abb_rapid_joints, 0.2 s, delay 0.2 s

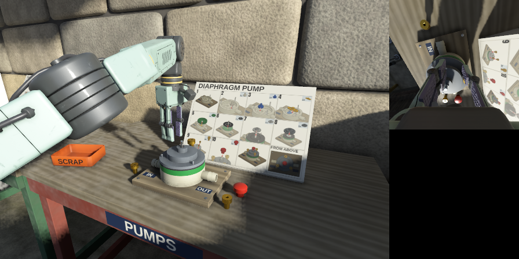R joints 34 117 -100 55 -62 98 121, 855 -61 139, -1 0 -100, 98 -19 -1, 36. Torso joints 560. Base. Camera 322 -442 372, 82 47 -33, 49 -87 -1
MoveAbsJ [34.2,117.1,-99.6,54.5,-62.2,98.5,121.0], vmax, fine, tool0;
g_MoveTo 35.6;
Set_torso [560.1];
Set_base [0.0,0.0,0.0];

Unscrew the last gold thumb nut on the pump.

MoveAbsJ [29.1,116.0,-106.0,39.5,-61.4,100.4,154.2], vmax, fine, tool0;
Set_base [-0.1,-0.1,0.0];
